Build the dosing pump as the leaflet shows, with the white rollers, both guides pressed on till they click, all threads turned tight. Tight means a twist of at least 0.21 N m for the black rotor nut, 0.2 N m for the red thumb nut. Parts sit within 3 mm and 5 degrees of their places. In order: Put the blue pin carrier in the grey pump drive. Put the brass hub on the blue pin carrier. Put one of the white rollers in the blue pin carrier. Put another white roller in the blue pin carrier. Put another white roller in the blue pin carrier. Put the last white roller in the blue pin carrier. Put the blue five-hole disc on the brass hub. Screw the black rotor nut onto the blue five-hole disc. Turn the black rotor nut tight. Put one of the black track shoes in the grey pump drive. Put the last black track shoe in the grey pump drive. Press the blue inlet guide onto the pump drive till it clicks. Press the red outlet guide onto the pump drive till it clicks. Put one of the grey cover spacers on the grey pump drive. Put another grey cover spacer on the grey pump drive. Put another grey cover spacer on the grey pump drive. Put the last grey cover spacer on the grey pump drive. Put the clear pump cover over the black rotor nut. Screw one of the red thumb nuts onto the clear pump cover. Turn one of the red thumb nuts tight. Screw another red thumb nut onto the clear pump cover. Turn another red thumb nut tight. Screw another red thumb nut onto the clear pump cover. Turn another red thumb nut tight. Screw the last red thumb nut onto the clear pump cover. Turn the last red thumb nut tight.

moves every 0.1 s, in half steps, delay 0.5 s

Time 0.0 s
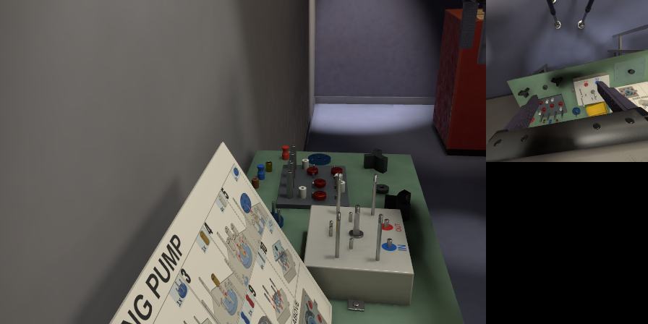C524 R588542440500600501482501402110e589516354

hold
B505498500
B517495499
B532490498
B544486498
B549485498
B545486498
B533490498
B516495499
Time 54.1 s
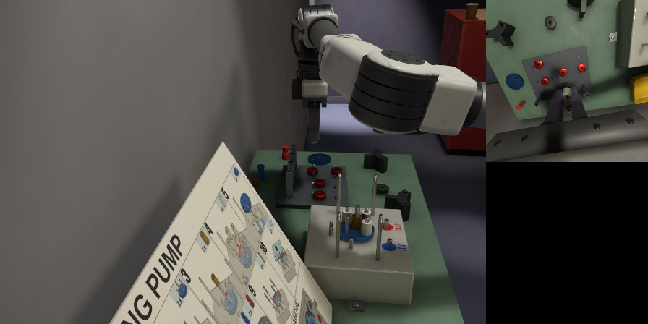C524 R532592484500600501489501401014e544544397

R506480395499470498500
R506488393498470501500
R506500395498470501500
R507518397499472498500
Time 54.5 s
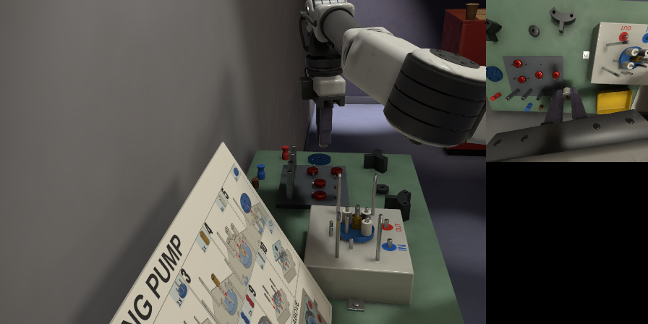C524 R534585462500600500511501401014e550540376

R506536407499472498500
R504550424500474500500
R504554445500478500500
R503546466498484501500
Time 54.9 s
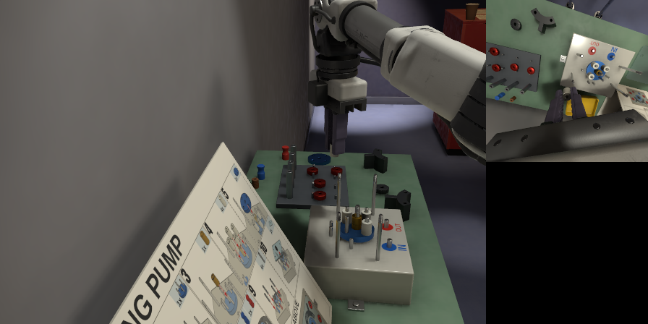C524 R535581439500600500533500406014e561538356

R502534483498490501500
hold
hold
R500500500
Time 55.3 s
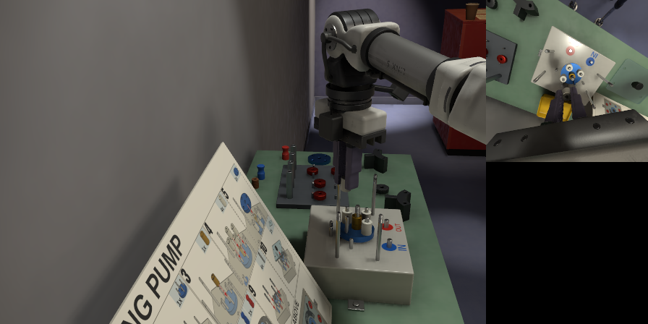C524 R536590421500600500551500414014e573543340

hold
hold
R498504501502500499500
R498506501
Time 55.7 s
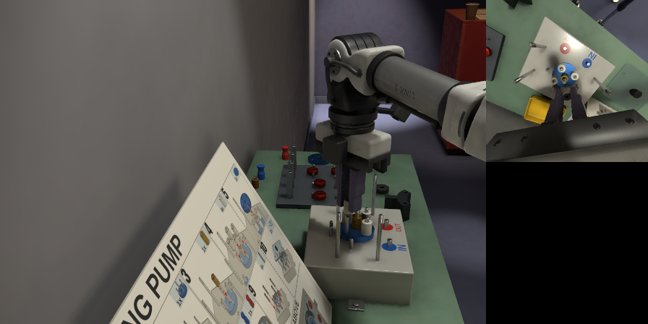C524 R536596417500600499556499417014e577546337

R498510501
R500512500
R500512500
R500510500
R500512500
R500512500
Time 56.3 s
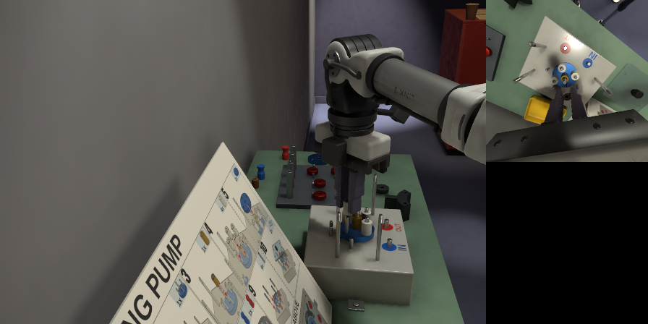C524 R536596417500600500556500417014e577547336

R500512500
R500510500
R501510502
R501510502
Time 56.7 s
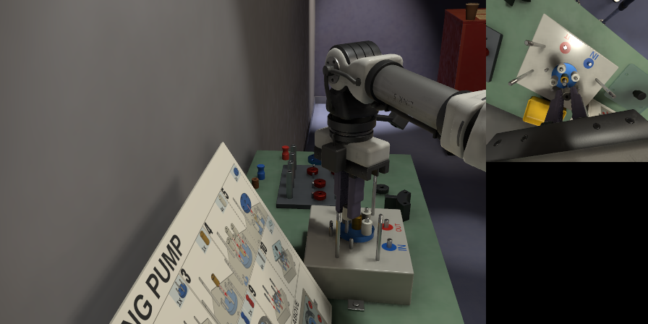C524 R536599417500600500556500417014e577548336

R500512500
R502512499
R502512499
R501510502
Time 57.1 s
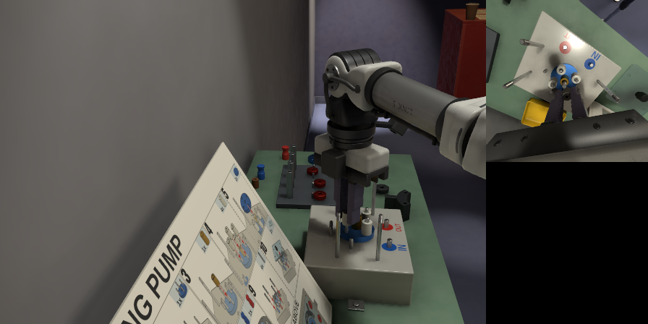C524 R536601417500600500556500417014e576550336

hold
hold
hold
R500500500500500500510
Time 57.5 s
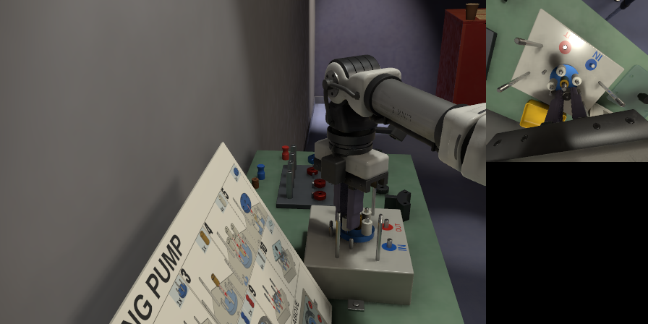C524 R536604417500600500556500417014e576551336

R500500500500500500507
hold
hold
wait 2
R500492500
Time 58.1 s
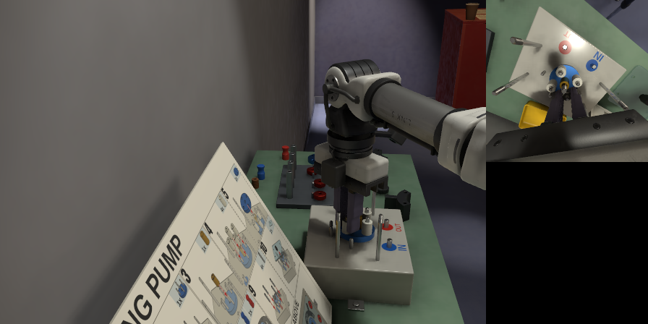C524 R536605417500600500556500417014e576551336

R500472500
R500448500500498500540
R499430504500492500540
R499424521500488500540
R502434553500486500540
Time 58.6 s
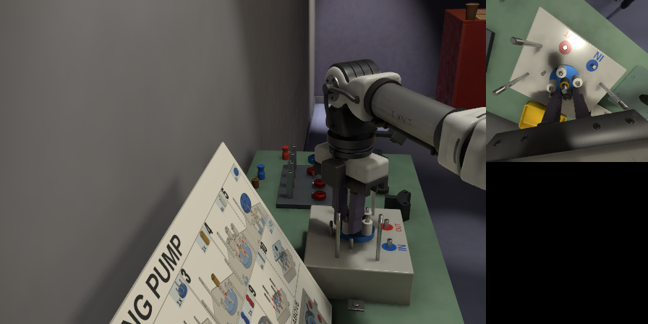C524 R536605417500600500556500417021e576551336

R504450582500486500540
R504472598500486500500
R504488605500484500500
R504498607500484500500
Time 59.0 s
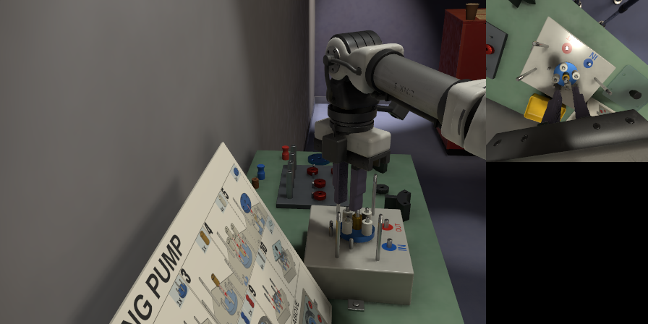C524 R536593418500600500559500420024e577546337

R505502609500484500500
R504508607500484500500
R504514607500484500500
R504520605502484499500
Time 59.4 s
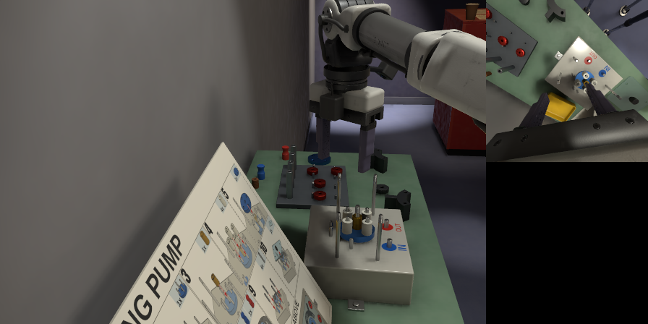C524 R537584436500600500567500426071e568537348

R504524605502486499500
R506526604501486502500
R506528604501484502500
R506528604500484500500
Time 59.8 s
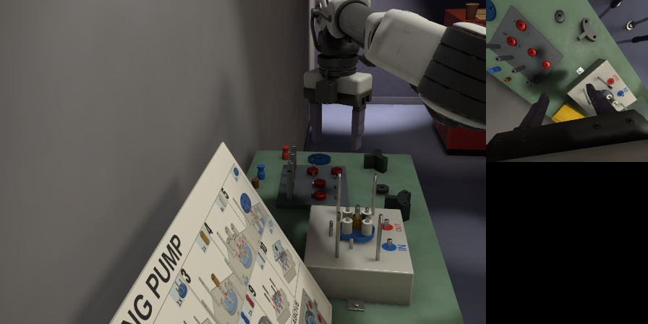C524 R538584459501600499576499435071e556532368

R504528605500484500500
R504526605502486501500
R504526605502486501500
R505528602500484500500
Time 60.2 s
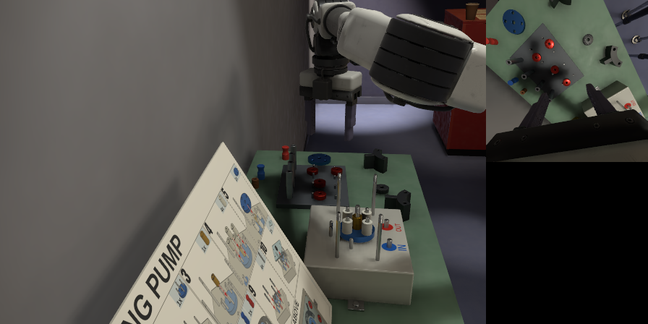C524 R539589482500600500583499444071e549532389

R504538596500484500500
R503560580501484502500
R502578562501486502500
R501580548500488500500
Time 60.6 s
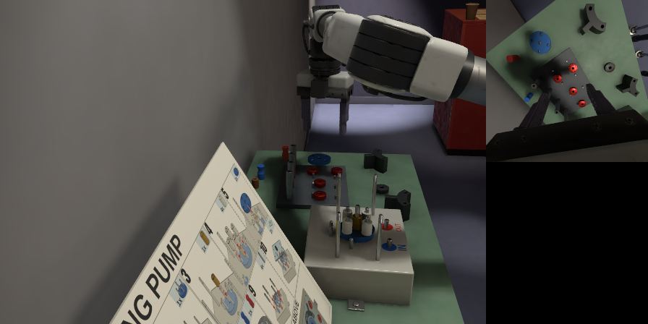C524 R540595504501600500589500454071e546535411

R502572537502488499500
R501556527502490501500
R500536516
R500516506500498500500
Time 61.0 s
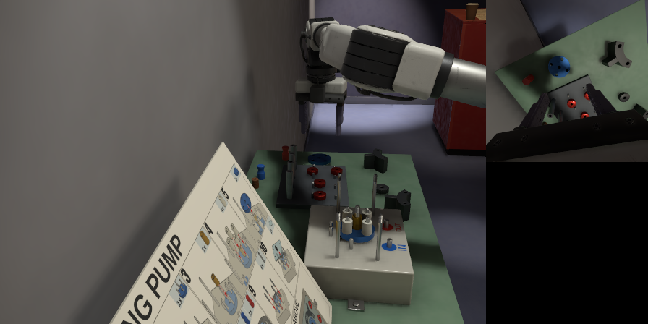C524 R541605524500600500594500465071e548541432

hold
hold
hold
R500508500
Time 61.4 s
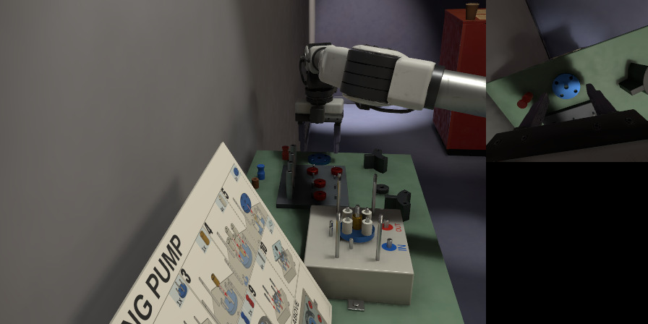C524 R541618531501600500596499472071e550549441

R500518500
R500522500
R500516500
R500508500
hold
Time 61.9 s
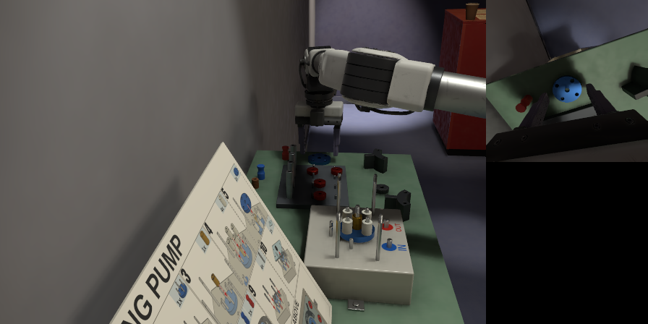C524 R541620531501600500596499473071e550551442

hold
R500500500501500502460
R500500500501500502460
R500500500500500500460
